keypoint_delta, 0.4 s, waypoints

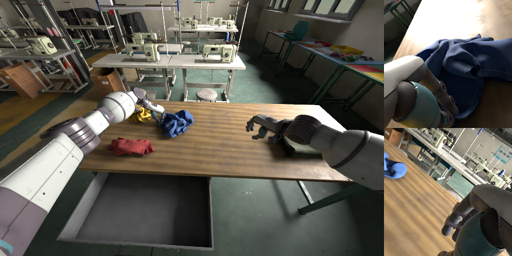R 328 512 474, -7 97 24, -25 -25 93, 28, tips 21 34 153, 30 82 155, 5 82 155. L -242 648 719, -1 100 0, -96 -1 -27, 0, tips 19 -53 152, 32 -63 155, 3 -61 155. Base. Head 0 45. Camera 1471, 0 71 71, 100 0 0

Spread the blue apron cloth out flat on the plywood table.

R500500500501501496499498504t500500500i500500500 L497437493506501500506500501t508465482i496523488m504514492 B500500500
